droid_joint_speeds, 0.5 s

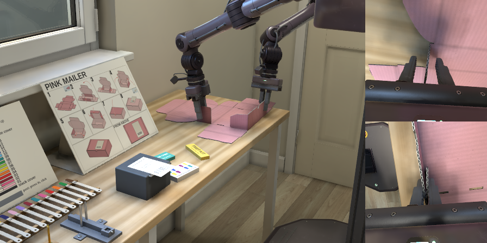R joints 45 40 -87 97 -52 -26 41, 352 -86 38, -1 25 -97, 100 0 -1, 8. L joints 62 -4 -92 14 -74 -2 112, 522 105 35, -21 -2 -98, 8 -100 0, 36. Torso joints 806. Base. Camera -362 1713 713, 48 -80 -36, -85 -52 1

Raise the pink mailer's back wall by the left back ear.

[0.00, 0.00, 0.00, 0.00, 0.00, 0.00, -0.01, 1.00, 0.05, -0.16, -0.81, -0.08, 0.13, 0.74, 0.27, 1.00, 0.001, 0.000, 0.000, 0.000]
